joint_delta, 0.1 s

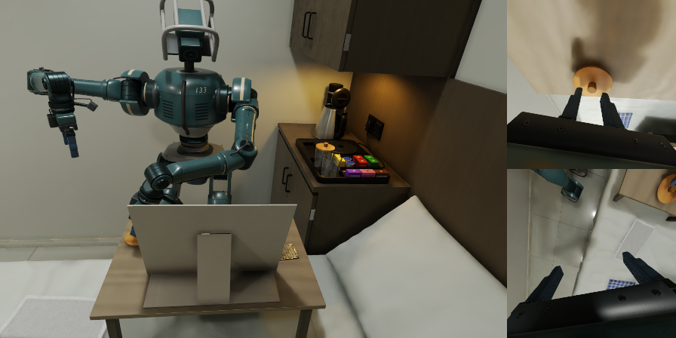R joints 114 75 -98 120 -77 100 -82, 361 -328 1057, 0 0 -100, 79 61 0, 110. L joints 69 5 -72 61 -99 77 133, 529 -69 877, -6 -38 -92, 99 -13 -1, 34. Torso joints 394. Base. Camera 1298 257 1494, -89 2 -45, -1 100 7

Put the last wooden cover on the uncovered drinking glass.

L491497495490496489492500 B500500500
